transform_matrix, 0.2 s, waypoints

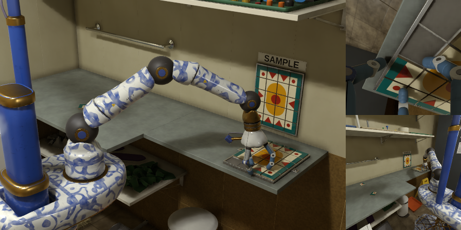R 535 -397 26, 7 -16 -98, 99 9 6, 66, tips 0 -40 146, 37 22 146, -35 20 146. Base. Camera -663 -1242 838, 62 68 -39, 74 -68 1
matrix: -0.082 0.994 0.070 0.535 0.982 0.093 -0.163 -0.397 -0.169 0.056 -0.984 0.026; gripper: 0.066; thumb: 0.000 -0.040 0.146; index: 0.037 0.022 0.146; middle: -0.035 0.020 0.146
base: 0.000 0.000 0.000

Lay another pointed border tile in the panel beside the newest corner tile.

matrix: -0.082 0.994 0.069 0.535 0.982 0.093 -0.164 -0.397 -0.170 0.055 -0.984 0.030; gripper: 0.071; thumb: 0.000 -0.043 0.146; index: 0.042 0.024 0.146; middle: -0.037 0.021 0.146
